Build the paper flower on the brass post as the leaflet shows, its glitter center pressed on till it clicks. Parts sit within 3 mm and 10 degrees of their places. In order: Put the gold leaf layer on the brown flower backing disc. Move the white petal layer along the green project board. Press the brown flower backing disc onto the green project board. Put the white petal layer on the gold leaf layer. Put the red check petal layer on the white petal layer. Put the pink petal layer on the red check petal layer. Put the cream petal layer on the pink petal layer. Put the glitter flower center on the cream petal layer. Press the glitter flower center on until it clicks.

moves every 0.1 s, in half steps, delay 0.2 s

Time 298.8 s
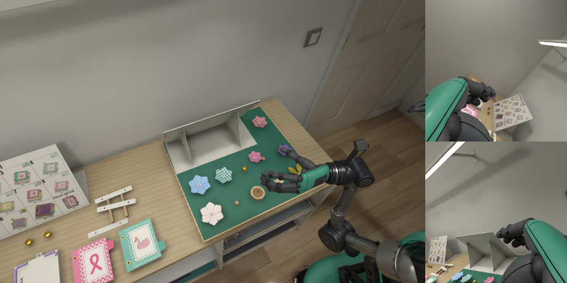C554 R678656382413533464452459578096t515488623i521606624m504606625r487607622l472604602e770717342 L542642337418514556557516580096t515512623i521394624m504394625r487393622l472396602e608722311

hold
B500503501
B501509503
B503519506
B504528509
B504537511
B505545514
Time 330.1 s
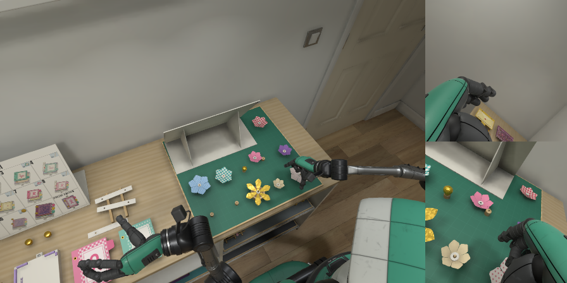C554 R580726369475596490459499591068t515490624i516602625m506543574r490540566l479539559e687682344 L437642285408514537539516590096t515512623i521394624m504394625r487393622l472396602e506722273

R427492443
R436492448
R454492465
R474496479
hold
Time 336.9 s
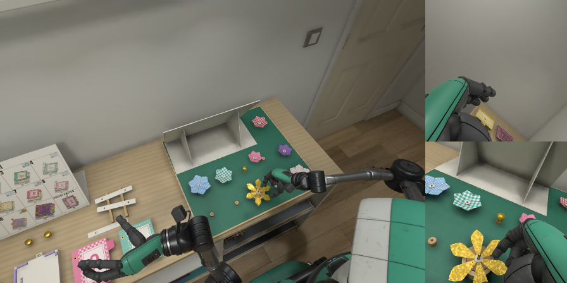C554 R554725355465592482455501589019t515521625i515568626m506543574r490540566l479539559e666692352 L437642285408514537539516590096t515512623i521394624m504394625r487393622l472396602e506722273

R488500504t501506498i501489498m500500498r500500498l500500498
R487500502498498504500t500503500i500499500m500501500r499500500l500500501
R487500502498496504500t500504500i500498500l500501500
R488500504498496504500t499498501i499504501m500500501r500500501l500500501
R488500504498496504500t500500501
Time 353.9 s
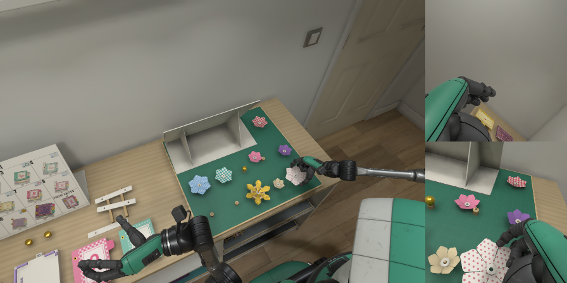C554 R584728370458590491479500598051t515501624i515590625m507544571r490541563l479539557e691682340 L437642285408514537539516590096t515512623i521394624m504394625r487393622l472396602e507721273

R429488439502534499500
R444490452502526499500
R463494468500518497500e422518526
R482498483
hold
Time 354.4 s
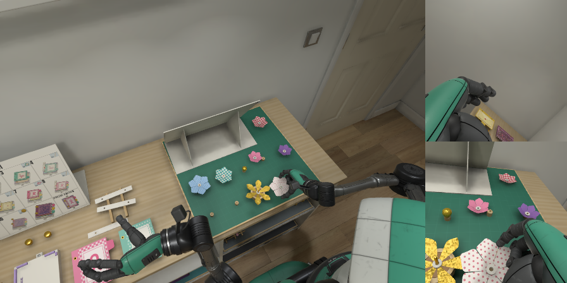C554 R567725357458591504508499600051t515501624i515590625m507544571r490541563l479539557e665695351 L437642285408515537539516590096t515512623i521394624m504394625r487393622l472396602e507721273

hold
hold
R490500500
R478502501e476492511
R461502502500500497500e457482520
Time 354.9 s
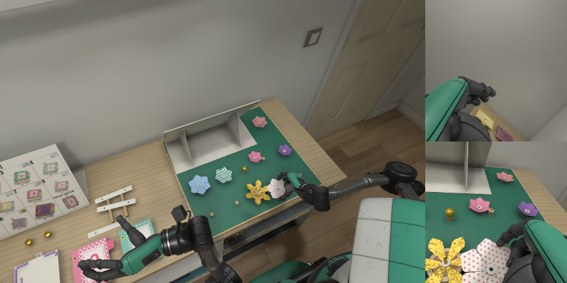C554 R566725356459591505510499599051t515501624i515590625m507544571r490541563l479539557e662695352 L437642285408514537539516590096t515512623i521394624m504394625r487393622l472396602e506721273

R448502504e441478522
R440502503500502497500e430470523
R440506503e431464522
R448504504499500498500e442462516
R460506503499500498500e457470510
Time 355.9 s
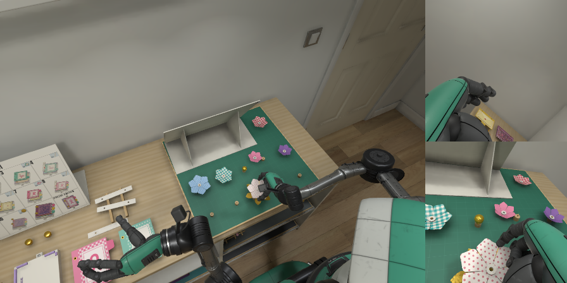C554 R547729358462592505511500599051t515501624i515590625m507544571r490541563l479539557e641685359 L437642285408514537539516590096t515512623i521394624m504394625r487393622l472396602e507721273

R500518500
R500514500
R502508499
hold
hold
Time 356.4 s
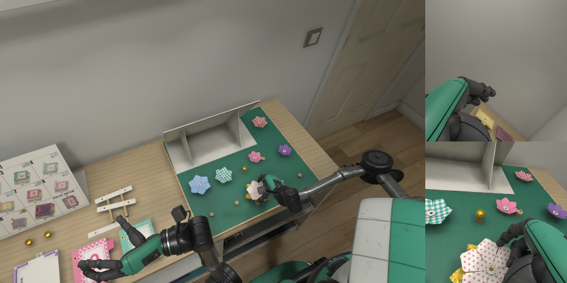C554 R547733358462592505511500599051t515501624i515590625m507544571r490541563l479539557e641687358 L437642285408514537539516590096t515512623i521394624m504394625r487393622l472396602e507721273

R500500500
hold
Rt500502500l500500499
Rt500501500i500499500l500500499
Rt500499500i500501500l500500501
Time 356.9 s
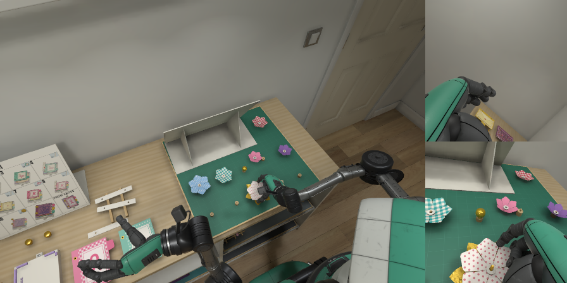C554 R547734358462592504511500599051t515501624i515590625m507544571r490541563l479539557e641687358 L437642285408514537539516590096t515512623i521394624m504394625r487393622l472396602e507721273

Rt500498500i500502500l500500501
Rt500498500i500502500
Rt500497500i500503500
Rt500494500i500507500m500500501r500500501l500500501
Rt500497500i500506500m500500502r500500502
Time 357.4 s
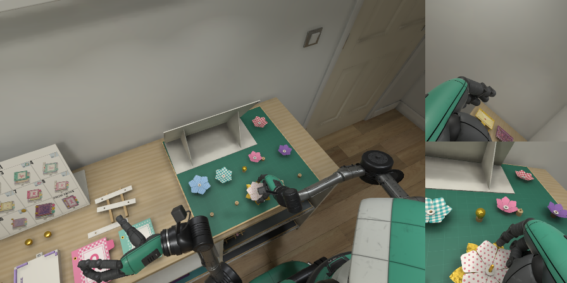C554 R547734358462592504511500599055t515498624i515593625m507544571r490541563l479539557e641687358 L437642285408514537539516590096t515512623i521394624m504394625r487393622l472396602e507721273

Ri500503500m500500503l500500502
Rr500500502
Rt500499500i500501500
R500498500t500497500i500503500
R500494500
R500484500m500500501
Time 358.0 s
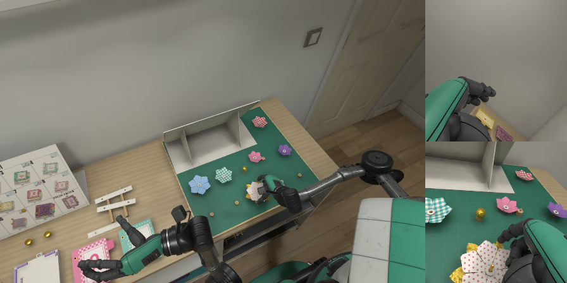C554 R547733358462592504511500599063t515494624i515600625m507544574r490541565l478539560e641687358 L437642285408514537539516590096t515512623i521394624m504394625r487393622l472396602e507721273

R500474500
R500474500
R501476504t500502500i500498500
R507478522501500502500
R512480546500502503500t500503500i500497500
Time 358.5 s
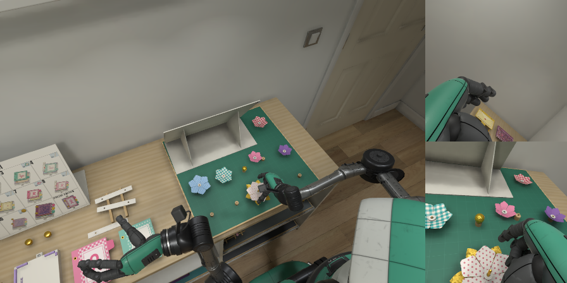C554 R547728358462592505511500599064t515493624i515601625m507544574r490541565l478539560e641684359 L437642285408514537539516590096t515512623i521394624m504394625r487393622l472396602e507721273

R518488574501502504500
R524496595502502506500t500502500i500498500
R527502605502504509500
R526502608502504509500t500502500i500498500
R526504608502502509500
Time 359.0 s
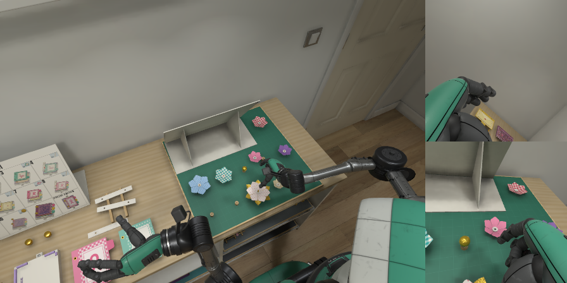C554 R551726378458590506513499599059t515497624i515597625m507544575r490541565l478539560e652681359 L437642285408514537539516590096t515512623i521394624m504394625r487393622l472396602e507721273

R526502608502502509500
R527504605502504509500
R527504605503504508500
R525504606502504506500
R525502606500504507500
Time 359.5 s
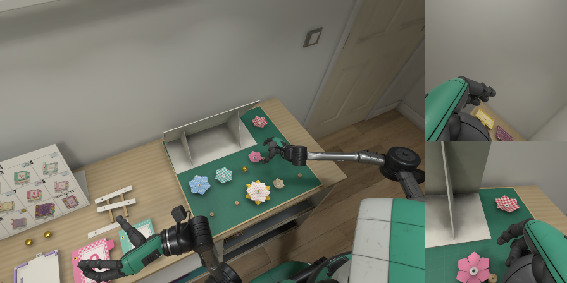C554 R558727406451587509516499599056t515498624i515595625m507544575r490541565l478539560e659681358 L437642285408514537539516590096t515512623i521394624m504394625r487393622l472396602e507721273

R525502606502504509500
R525504606503504508500
R524504605503502508500
R524502605502502509500
R523504600502504509500
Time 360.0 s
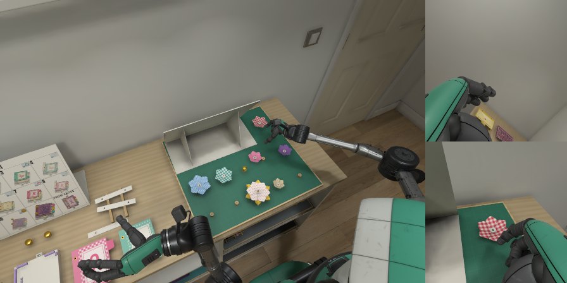C554 R564727434446584511519499598056t515498624i515595625m507544575r490541565l478539560e656681358 L437642285408514537539516590096t515512623i521394624m504394625r487393622l472396602e507721273

R521504594503504508500
R516504571502504506500
R509502546
R503500520
hold
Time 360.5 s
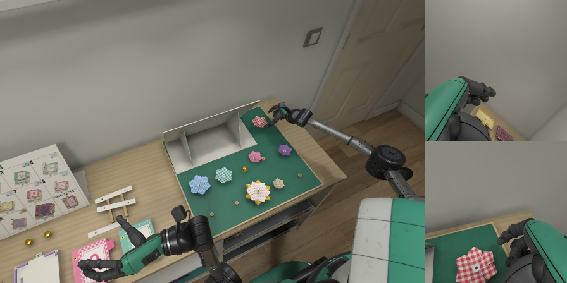C554 R569728455442580513521499598056t515498624i515595625m507544575r490541565l478539560e646681360 L437642285408515537539516590096t515512623i521394624m504394625r487393622l472396602e506721273

hold
R500500500500500500500
hold
hold
R493506500t500501500
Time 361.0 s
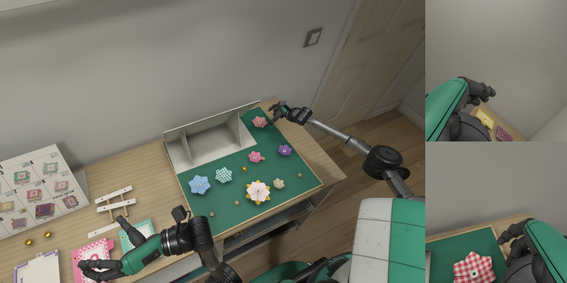C554 R569728456442580514521499598056t515498624i515595625m507544575r490541565l478539560e645681360 L437642285408514537539516590096t515512623i521394624m504394625r487393622l472396602e507721273

R487514502
R475528506500500503500
R468536511
R467538510500500503500
R474534509500500503500
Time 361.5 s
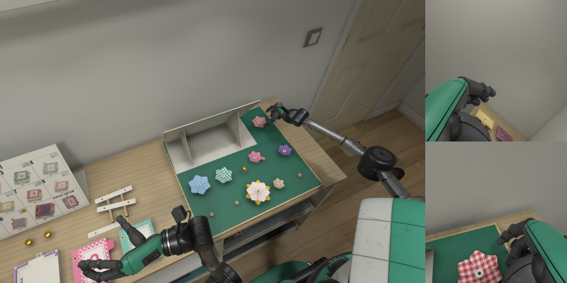C554 R565733458440579513521500598055t515499624i515595625m507544575r490541565l478539560e637683359 L437642285408514537539516590096t515512623i521394624m504394625r487393622l472396602e507721273

R485528504
R494522502t500503500i500496500
R500516500t500509500i500490500
R500510500t500502500i500497500
Rt500504500i500496500m500500498r500500499l500500499
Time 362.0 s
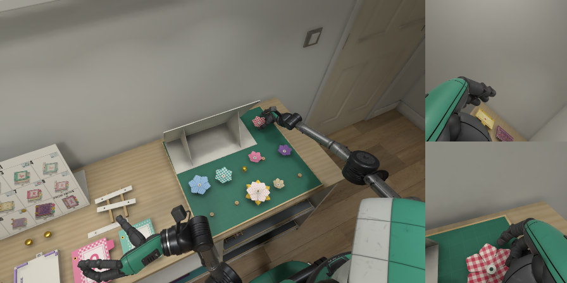C554 R561740459439578513521500598050t515502624i515591625m507544575r490541565l478539560e627685357 L437642285408514537539516590096t515512623i521394624m504394625r487393622l472396602e507721273

R500500500t500503500i500495500m499500500r500500501l501500500
Rt500505500
Rt500505500i500496500m500500501
Rt499500500
Rt499502500i500496500m500500499r500500499l500500499
